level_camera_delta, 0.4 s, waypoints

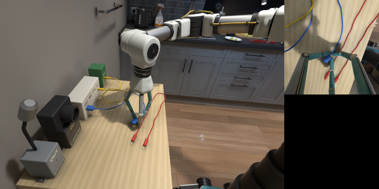R 12 433 441, -1 100 -3, 90 0 -43, 13, tips 0 -14 199, 7 4 199, -14 9 199. Camera 445, 4 58 82, 100 -6 0

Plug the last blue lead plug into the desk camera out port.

R498502500500500500497t500499501i495497501m500499500
